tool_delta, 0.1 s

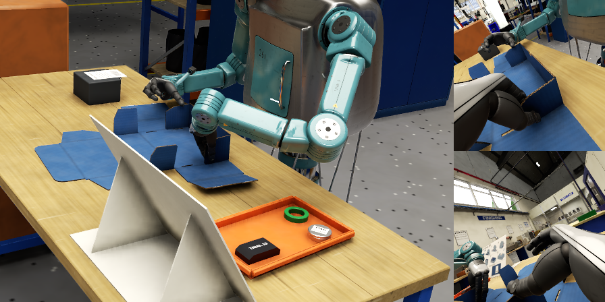R -104 669 1869, 41 14 -90, -80 -42 -43, 67, tips 19 7 125, 21 89 125, 4 89 125. L 22 738 1657, 27 95 16, 50 0 -86, 0, tips 16 -39 124, 19 -51 125, 8 -51 125. Base. Camera 765, 4 40 92, 100 -9 0

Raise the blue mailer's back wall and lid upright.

R496497507501499500503t496498500i500500500 L499501506500499500501t503468484i500519491m497515491 B500500500
